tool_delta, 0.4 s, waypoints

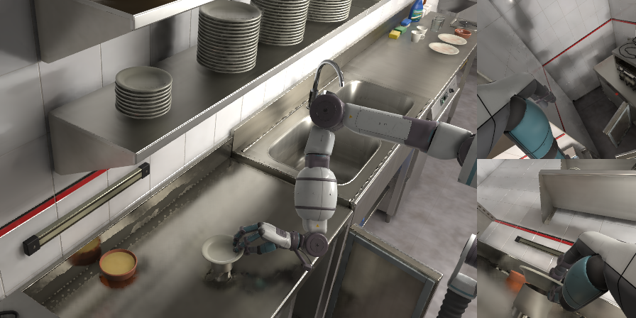R 116 1196 1276, -86 50 -6, -51 -86 4, 0, tips 22 45 153, 34 63 154, 6 68 154. L 527 334 741, 0 100 0, 53 0 85, 119, tips 21 14 152, 30 -130 154, 6 -130 154. Camera 1262, 5 55 83, 100 -9 0

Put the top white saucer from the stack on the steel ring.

R500489503501501499500t500507498i498496498m500498499 L500500500
